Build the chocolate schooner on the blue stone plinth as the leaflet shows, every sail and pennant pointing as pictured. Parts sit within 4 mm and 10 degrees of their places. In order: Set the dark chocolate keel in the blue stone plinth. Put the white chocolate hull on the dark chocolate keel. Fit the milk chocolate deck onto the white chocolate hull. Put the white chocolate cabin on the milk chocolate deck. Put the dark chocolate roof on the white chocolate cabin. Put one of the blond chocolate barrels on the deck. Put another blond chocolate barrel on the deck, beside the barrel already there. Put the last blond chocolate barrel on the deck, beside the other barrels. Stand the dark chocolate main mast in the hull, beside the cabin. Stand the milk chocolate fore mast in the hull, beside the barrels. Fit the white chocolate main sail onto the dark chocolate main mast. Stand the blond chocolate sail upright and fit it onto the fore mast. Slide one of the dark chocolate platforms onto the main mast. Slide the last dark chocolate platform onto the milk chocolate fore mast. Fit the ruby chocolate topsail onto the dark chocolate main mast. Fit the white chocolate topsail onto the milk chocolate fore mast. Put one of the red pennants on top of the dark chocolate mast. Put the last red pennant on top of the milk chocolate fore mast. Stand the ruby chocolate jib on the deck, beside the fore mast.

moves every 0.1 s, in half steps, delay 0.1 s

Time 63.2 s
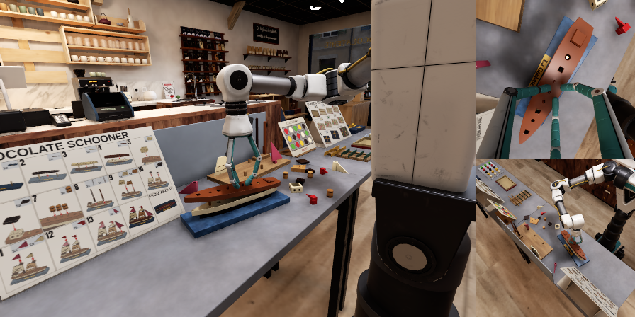C517 R499565419502600501553500415017t500486700i513508700m486508700e580500452

Rt500504499i495497499m504498499
Rt500508497i490494496m509495496
R493496496t500501500i499499500m501499500
R483494489t500497501i504502501
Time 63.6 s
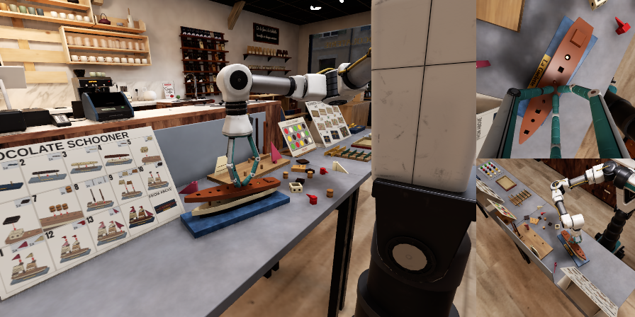C517 R499565419502600501553500415002t500492698i505503697m493504697e579500452

R472492485
R465492480
R462492481
R461492480
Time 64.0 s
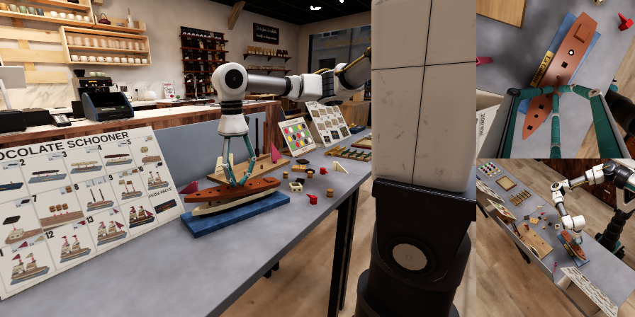C517 R494564417502600501553499415011t500488699i511506699m490506699e573500451

R461492480
R461490480
R462490478
R461492480
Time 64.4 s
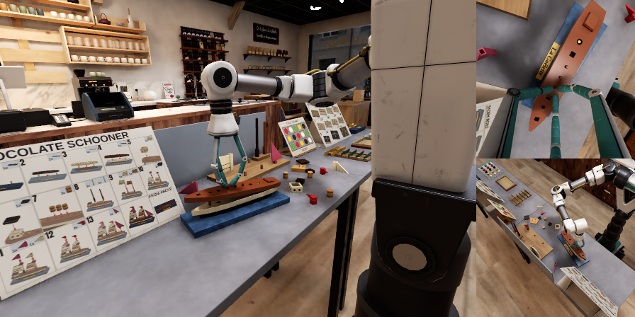C517 R488563414502600501553499415011t500488699i511506699m490506699e566501449

R468496483
R478504486
R491506492
R496504495
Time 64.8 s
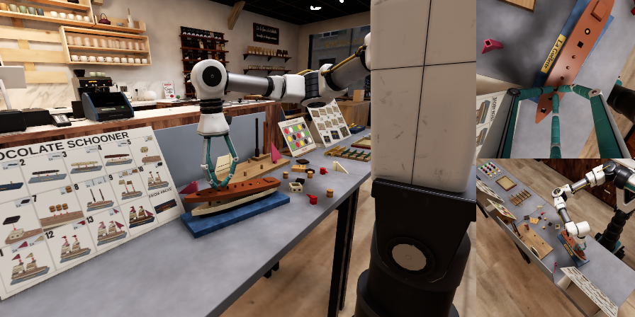C517 R483563411502600501553499415011t500488699i511506699m490506699e561501448

hold
hold
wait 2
R500502496
R500508496
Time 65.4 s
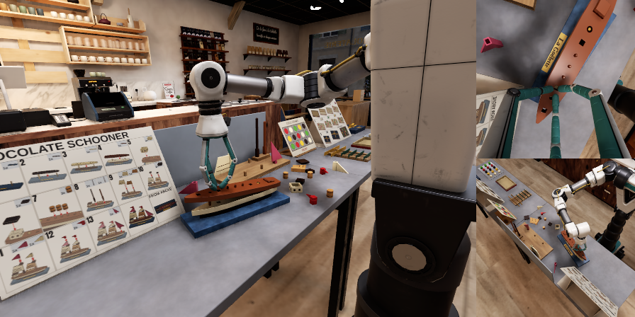C517 R482564411502600501553500415011t500488699i511506699m490506699e561501448

R500510496
R499510497
R499510497
R499514497m499501500
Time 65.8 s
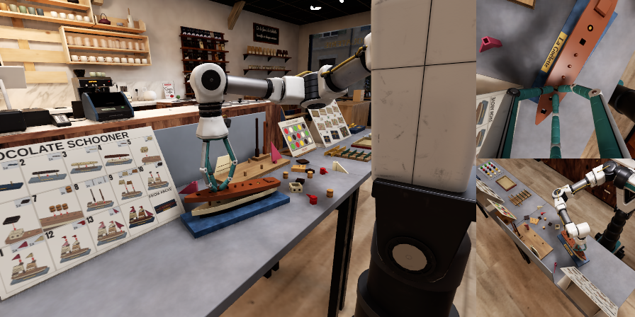C517 R482565411502600501553500415011t500488699i511506699m490506699e561502448

R501518498t500499501
R499514497
R501508498
R502508497
